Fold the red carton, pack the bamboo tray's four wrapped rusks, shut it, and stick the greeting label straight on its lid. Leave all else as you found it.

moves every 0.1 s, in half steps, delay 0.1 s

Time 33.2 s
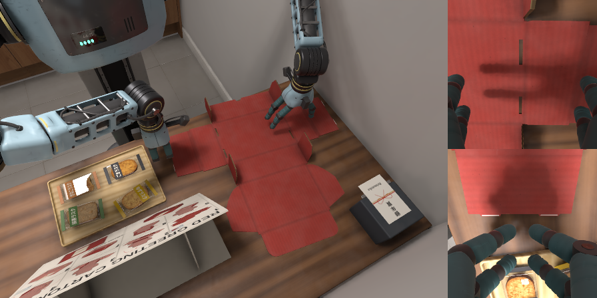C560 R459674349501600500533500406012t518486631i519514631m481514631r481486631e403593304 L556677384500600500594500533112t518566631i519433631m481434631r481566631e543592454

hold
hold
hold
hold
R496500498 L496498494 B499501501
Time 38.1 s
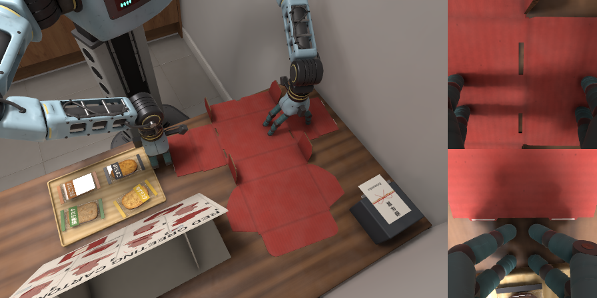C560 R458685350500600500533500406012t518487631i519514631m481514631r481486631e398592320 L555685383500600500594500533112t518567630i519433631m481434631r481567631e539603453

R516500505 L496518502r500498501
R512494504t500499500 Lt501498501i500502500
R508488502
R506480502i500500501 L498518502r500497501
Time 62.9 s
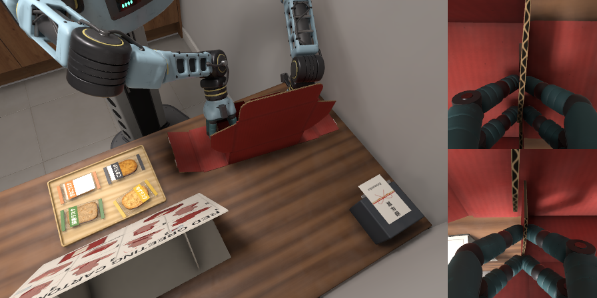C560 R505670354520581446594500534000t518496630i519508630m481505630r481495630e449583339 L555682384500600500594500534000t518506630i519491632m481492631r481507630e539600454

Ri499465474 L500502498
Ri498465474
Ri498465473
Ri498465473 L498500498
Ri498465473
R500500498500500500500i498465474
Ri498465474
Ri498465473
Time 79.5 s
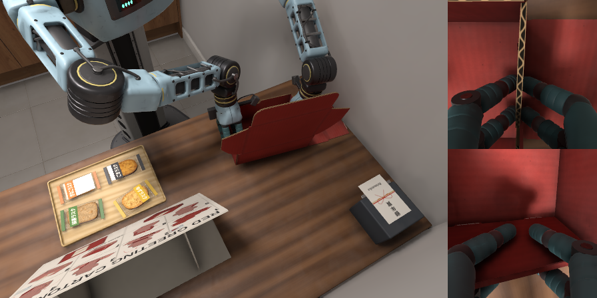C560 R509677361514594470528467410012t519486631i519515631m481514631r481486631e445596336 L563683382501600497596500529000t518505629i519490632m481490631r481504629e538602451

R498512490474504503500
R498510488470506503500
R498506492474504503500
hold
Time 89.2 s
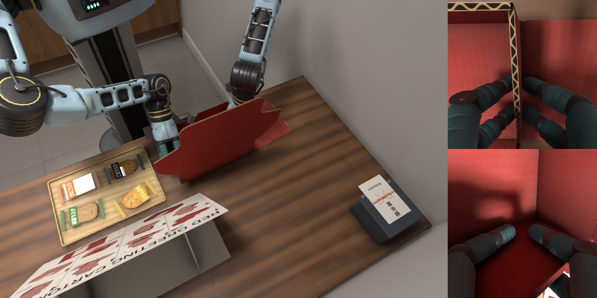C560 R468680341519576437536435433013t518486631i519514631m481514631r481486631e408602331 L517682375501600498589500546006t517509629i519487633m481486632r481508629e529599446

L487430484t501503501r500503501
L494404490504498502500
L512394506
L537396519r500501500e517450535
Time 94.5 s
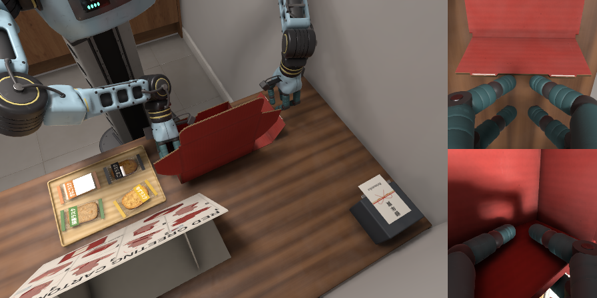C560 R468680341519576438536436432013t518486631i519514631m481514631r481485631e407602331 L547668390499600499453501588012t519515631i519486631m481486631r481514631e534592463

L557512532487500527500
L567532537485500529500i500499500
L559550534487500525500
L545550524489500520500
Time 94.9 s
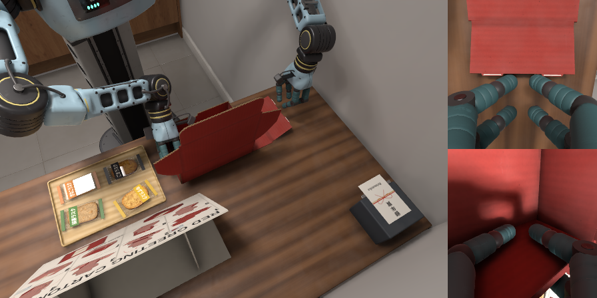C560 R468680341518577438536436432013t518486631i519514631m481514631r481486631e407602331 L556672396484598492453500588011t519514631i519487631m481486631r481514631e534596466

L525536513
Lt499500500
hold
hold
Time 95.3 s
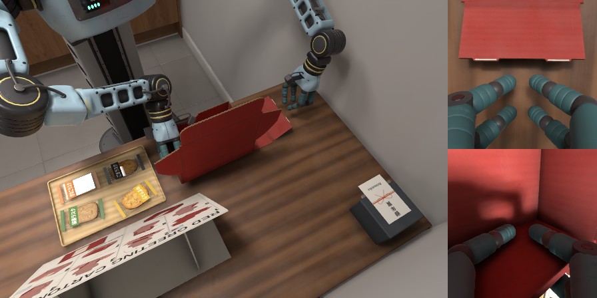C560 R468680341518577438536436432013t518486631i519514631m481514631r481486631e407602331 L559677397479597489453500588012t519514631i519486631m481486631r481514631e534599466

Rr500499500
L500500498500500500500
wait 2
L498498500
L496504498
L494514496498500502500
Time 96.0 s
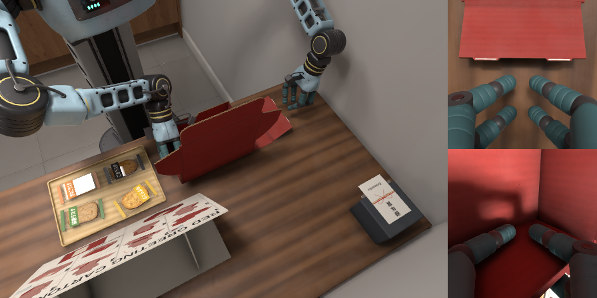C560 R468680341518577438536436432013t518486631i519514631m481514631r481486631e407602331 L559677397479597489453500588012t518514631i519486631m481486631r481514631e534599466

L490526492498500504500
L488532490498500506500
Rr500501500 L482530489496500506500
L473520485496500508500
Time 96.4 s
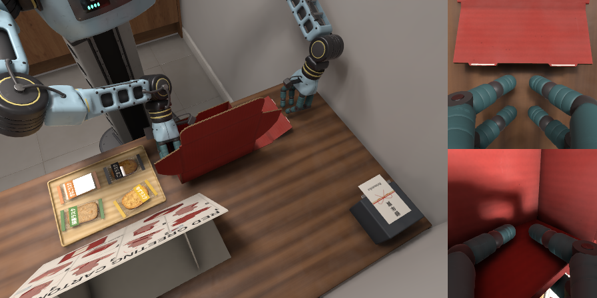C560 R468680341518577438536437432013t518486631i519514631m481514631r481486631e407602331 L558681396476596487453500588012t518514631i519486631m481486631r481514631e533602464

L461510479492500512500e498506494
Rr500500501 L451500474491500518500
L443492468485500527500
L431490465479502539500
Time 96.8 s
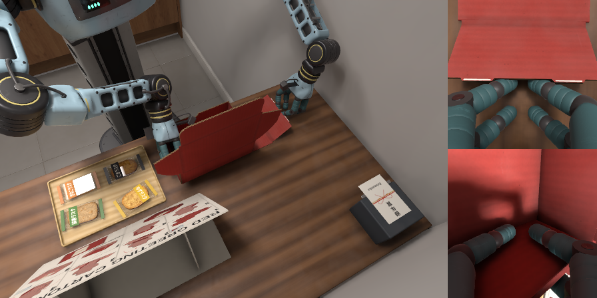C560 R468680341518576438537436432013t518486631i519514631m481514631r481486631e407602331 L553681394469594483452500588008t518512630i519488630m481486631r481514631e533602464

R500514496 L424488461474502547500t501504501i500496502
L435476464470500553500
L437470466468500557500
Rr500500499 L437468464468500559500i500499501
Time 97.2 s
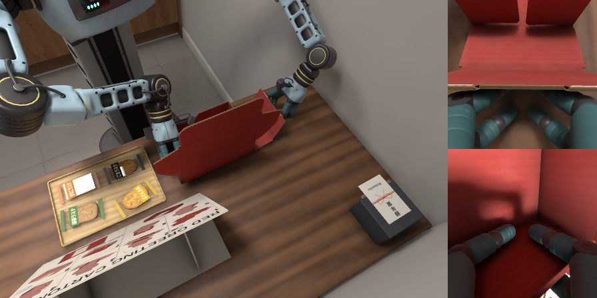C560 R468680341519577438537436432013t518486631i519514631m481514631r481486632e407602331 L540678387443576469453500588012t519514631i519486631m481486631r481514631e531608462

L433468463470500557500t501500501
L433466463474500549500
L433466465483500533500e494514496
L435466466494500512500
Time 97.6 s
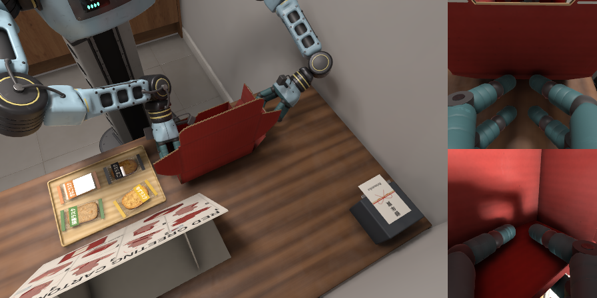C560 R468680341519577438537436432013t518486631i519514631m481514631r481486631e407602331 L530673381426554460453500588013t519514632i519486632m481486631r481514631e529613460

L439468468504500494500
L447470474511500480500i500501499
L459478480511500478500
Lt499500499
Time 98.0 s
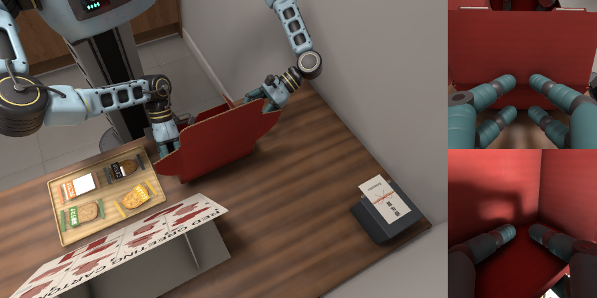C560 R468680341518577438537436432013t518486631i519514631m481514631r481486631e407602331 L521668377428557461453500588012t519514631i519486631m481486631r481514631e530611463

L484496493
Lt500502500
Lt500502501
hold
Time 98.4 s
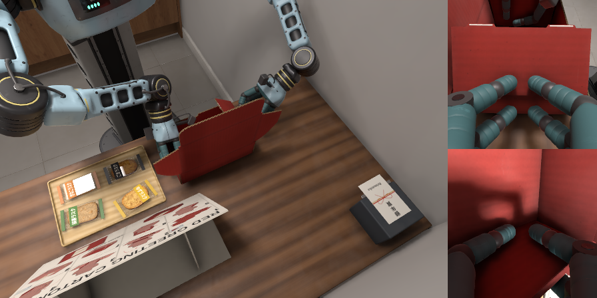C560 R468680341519577438537436432013t518486631i519514631m481514631r481486631e407602331 L519666376430561462452500588010t518513630i519487630m481486631r481514631e531609464

Li500498501
Lt500502501
L498504498
Lt500502501
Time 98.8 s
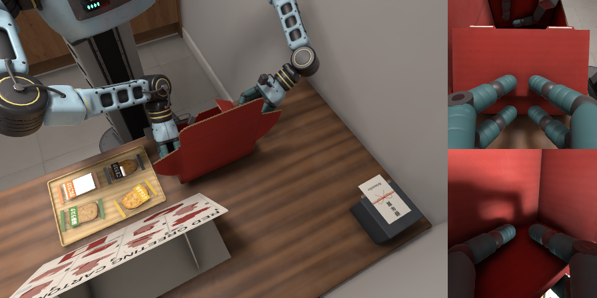C560 R468680341519577438536436432013t518486631i519514631m481514631r481486631e407602331 L519666376430561462453500588011t518514631i519486631m481486631r481514631e531609464

hold
L496504496502500494500
L494506492505502486500t500502501
L492508488509502478500
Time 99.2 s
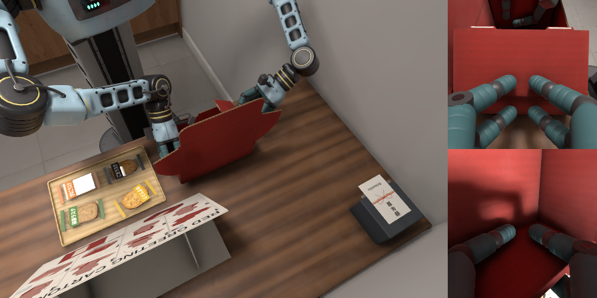C560 R468680341518577438537436432013t518486631i519514631m481514631r481486631e407602331 L519666375431562463453501588011t518514631i519486631m481486631r481514631e531609464

L489508486511502474500t500502501
L489508486511500470500
L492510488511498466500i500501500
L494510490509498462500
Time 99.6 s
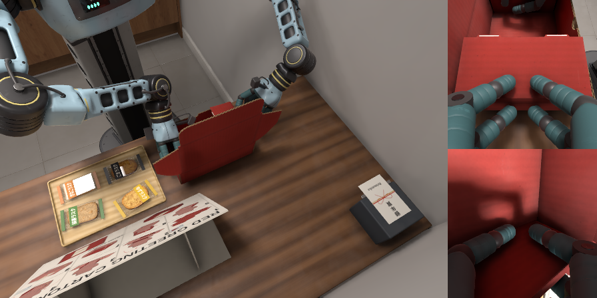C560 R468680341519577438536436432013t518486631i519514631m481514631r481486631e407602331 L518667374440573467454502589014t519515631i519485631m481486631r481514631e532606463

L494510490509498462500t500500501e506468496
L496510492509498462500e506466492
Rr500500501 L496510492509496462500m500499501
L498510492506496460500t500499500r500500501
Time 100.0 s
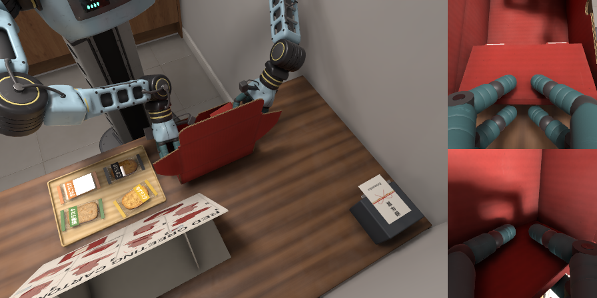C560 R468680341518577438536436432013t518486631i519514631m481514631r481486631e407602331 L518668373457585470454508588013t519516632i519486631m481486631r481514631e533601462

L498510494506496460500t500498500
L498510494508496460500t499498499
L500510496510494460500
L502512496509494468500
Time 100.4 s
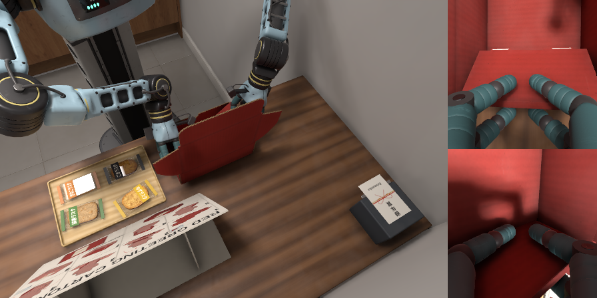C560 R468680341518577438536436432013t518486631i519514631m481514631r481486632e407602331 L517669372477594474454514588011t519514631i519486631m481486631r481514632e533596460

Rr500500499 L502514496507496474500
L504518496505496482500
L504518496503498484500
L506518498499498484500m500501500
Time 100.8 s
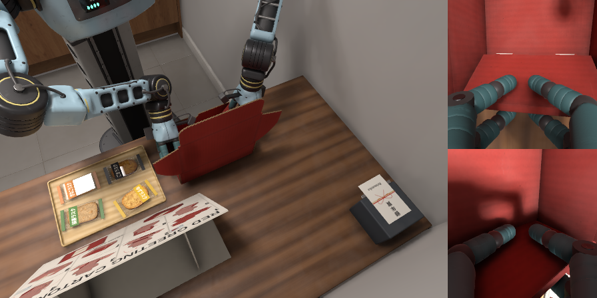C560 R468680341518577438536436432013t518486631i519514631m481514631r481486631e408602331 L517672371492597477454517587010t519513631i519486631m481486631r481514632e533594456

L506518498497498484500
L506518498497498486500
L504518498495498486500
L506518498493496484500t499501501
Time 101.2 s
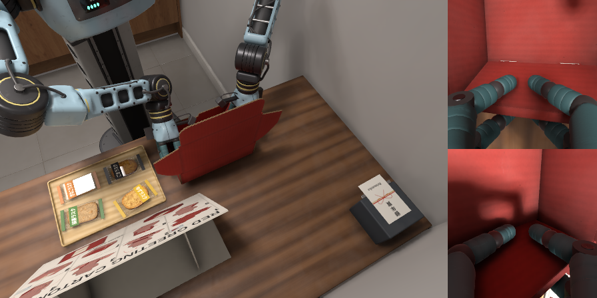C560 R468680341518577438536437432013t518486631i519514631m481514631r481486631e408602331 L518674371500597475455522587010t519513631i519486631m481486631r481514632e533594455

L508518498491496482500m500499500
L508516496489496482500t499502501e500496498
L510516496489498482500e500498500
L512516496489498482500t499502500r500500499
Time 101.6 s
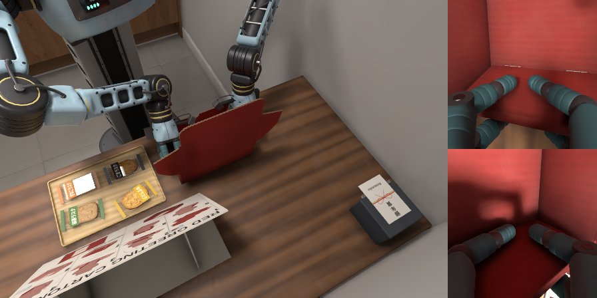C560 R468680341518577438536436432013t518486631i519514631m481514631r481486631e408602331 L519676370509595470456531584011t519514631i519486631m481486631r481514632e533594455

L514518497487498482500
L516518497485496481500
L518516497481492475500
L520514497479490469500t498503501
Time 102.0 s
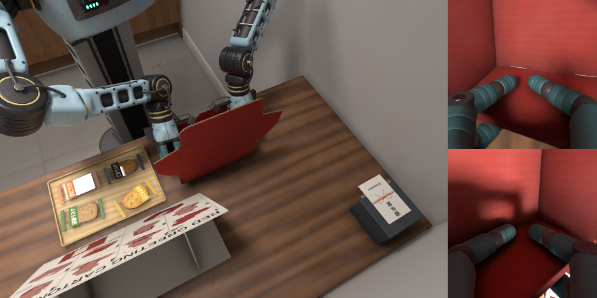C560 R468680341518577438536436432013t518486631i519514631m481514631r481486631e408602331 L519677369516592463458540581010t520513630i519486631m481486631r481514631e533595455

Rt501501499 L520514497477490467500
L520512497479486463500
L520512497482482459500t497503502
L518510497487480462500r500500501
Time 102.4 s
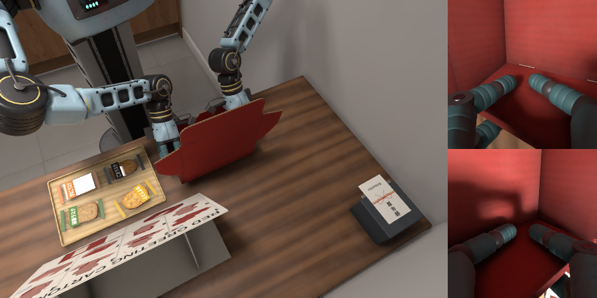C560 R468680341517577438536436432012t519487631i519514631m481514631r481486631e408602331 L520677369534581453463558573010t521513630i519487631m481486631r481514631e532600455

L516510497491480468500t496503503i500499500
Lt496503502
Lt495502501
Lr500501500
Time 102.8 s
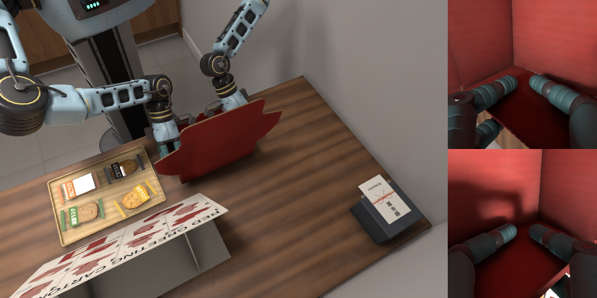C560 R468680341518577438536437432012t519487630i519514631m481514631r481486631e408602331 L522678369546575452465564568012t518515632i519487631m481486631r481513631e531602453

R498514496490500496500 Li500498500
hold
Rr500499500 Lt498501500
Rt499499501r500499501 L506508498500492492500
L506510498500492490500t498500500i500499501
L508514496e493508480
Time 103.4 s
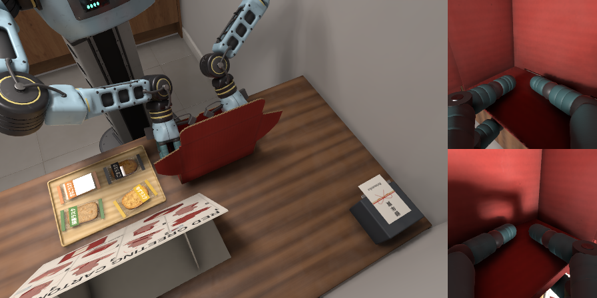C560 R468680341518577438536436432012t519486631i519514631m481514631r481485631e408602331 L522678368546575452465565568014t518515632i519486631m481486631r481514631e531602453

Rr500501500 L508518496t498500500e493508480
L508522496498494492500t499499499r500501499
L508524496496494494500
L508524498
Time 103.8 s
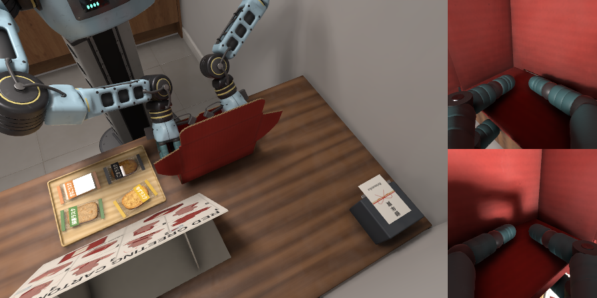C560 R468680341518577438536436432012t518486631i519514631m481514631r481486632e408602331 L522679368546574451466565568012t518513630i519485632m481486631r481514631e531602453

L506524498498494496500i500501500
Rr500501499 L506524498498496496500t499502501
Rt500500499 L506526498496498496500
L506526496494500496500t499503502i500501499r500500501
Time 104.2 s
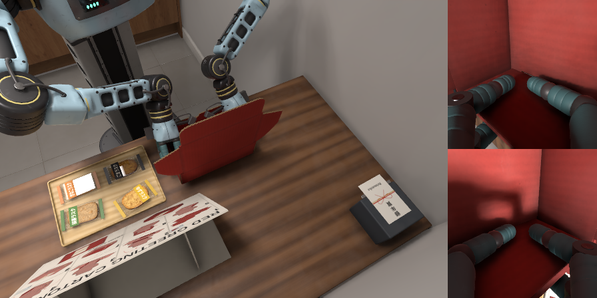C560 R468680341518576438536436432012t518486631i519514631m481514631r481486631e408602331 L522680368544575451465565568011t518513630i519485632m481486631r481515630e531602453

L506526496492500498500t500503502i500501499
Rt501500500 L506524496492502500500i500501499
Rr500499500 L506524496490504500500r500499500
Lt501500500
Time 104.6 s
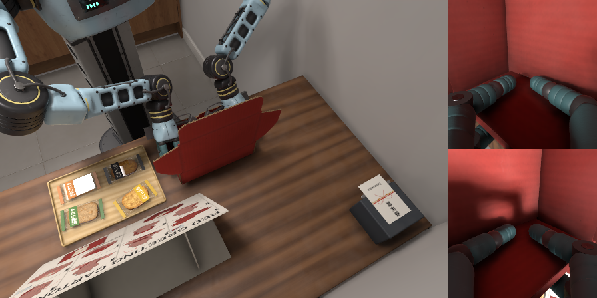C560 R468680341517576438536436432012t519486631i519514631m481514631r481487631e408602331 L521680368541577450464563569013t517515632i519486631m481486631r481515631e531602454

Lt501499499
Rt499500500 L510522498490500494500
R500514496
hold
hold
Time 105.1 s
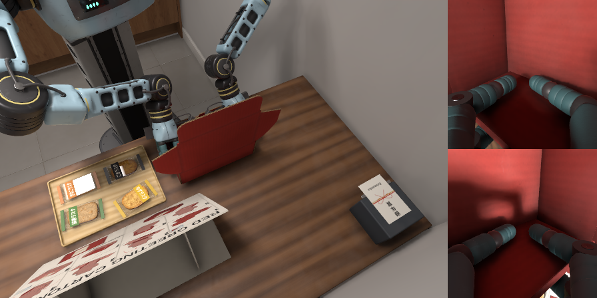C560 R468680341517576438536436432012t518486631i519514631m481514631r481486631e408602331 L521681368539577450464563569012t518514631i519486631m481486631r481514631e532602454

R500504496500496494500t500491500i500509500m500509500r500490500 L508502498498504504500
R500490498512494494500t500479500i500521500m500521500r500475499 L504480502507510514500
R498470504528492497500t500477500i500523500m500524500r500468498 L498448512523512527500e513438520
R493446514540492500500m500517500r500476499 L489412526537512537500e513414518
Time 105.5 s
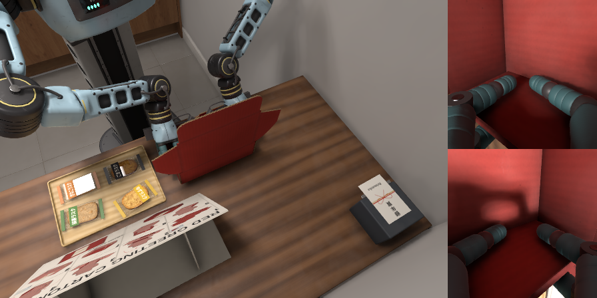C560 R468680341519579442536439429038t518473631i519527631m481526631r481471631e406602330 L522680368533581452463558572012t518514631i519486631m481486631r481514631e532601455

R483418533550492508500t500490500r500493500e441444472 L482388545549506538500e506406510
R474404541557494516500t500497500r500502501e441444476 L486380557553504536500
R451402536559496522500r500505501e431444479 L514390564549502530500
R425416525559498526500e411458479 L551408570543502526500t500499500
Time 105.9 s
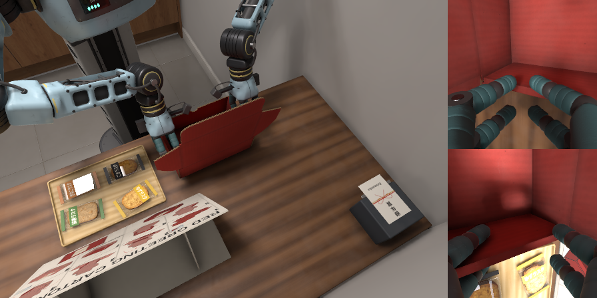C560 R465666347515594470542467416062t519460631i519538631m481538631r481459631e394592325 L520661377512597477456526586013t520515631i519486631m481486631r481514631e534584459

R390450502553498526500 L581424571537500521500
R371486483545494520500 L591436569531502517500
R381522472531496515500 L574450555524502511500
R403548472520498509500 L558462544518502507500
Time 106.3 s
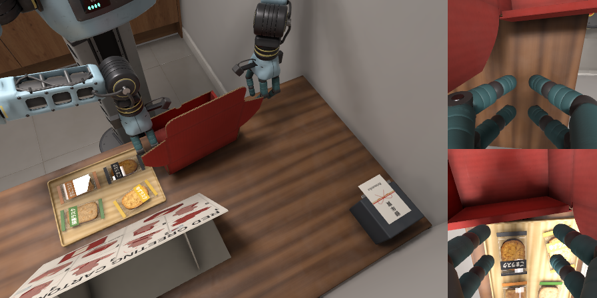C560 R449660347503600494545493411062t518460631i519539631m481538631r481461631e380589323 L531651387503600493455507589011t519514631i519486631m481486631r481514631e534581465

R431556477 L537478527512500506500
R455552484
R474534491
hold
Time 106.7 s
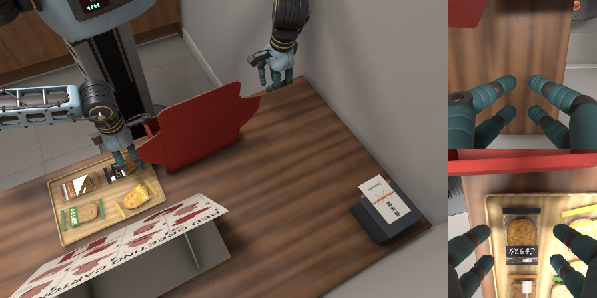C560 R438669343501600500546500411062t518460631i519539631m481538631r481461631e367593324 L537648391500600500455500589011t519514631i519486631m481486631r481514631e534580467

hold
hold
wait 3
L498498504
hold
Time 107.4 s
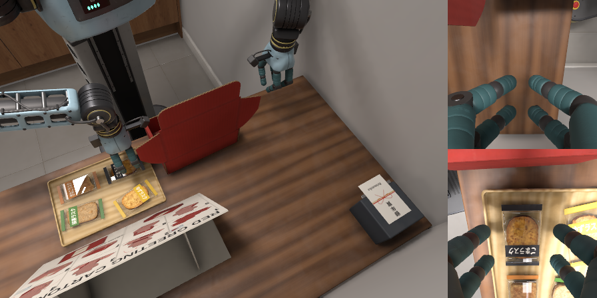C560 R437670342500600500546500411062t518460631i519539631m481538631r481461631e366593324 L537648391500600500455500589011t519514631i519486631m481486631r481514631e534580467

L500498504
hold
L500500502
hold
hold
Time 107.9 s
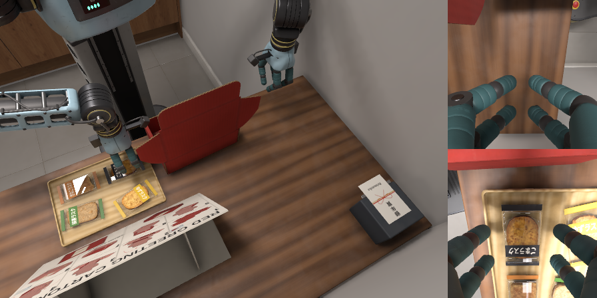C560 R437670342500600500546500411062t518460631i519539631m481538631r481461631e366593324 L538648391500600500455500589011t519514631i519486631m481486631r481514631e534580467

L478504503t500504500i500496501m500496500r500504500
L456508502
L422516503500498500500
L398520504i500498500e500498490
L378524505500496500500e497494476
